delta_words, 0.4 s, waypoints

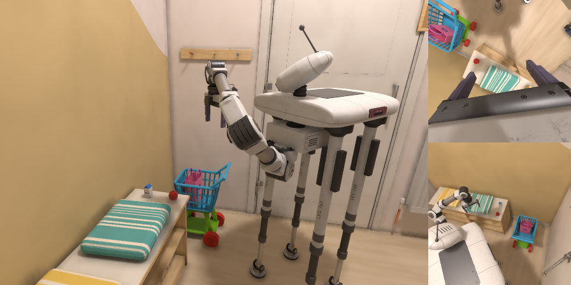R 10 281 1064, 0 100 0, 55 0 -84, 110. Camera 1259, 1 33 94, 100 -2 0

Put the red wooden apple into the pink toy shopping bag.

R left 43 down 67 away 26 ccw 25 close 30
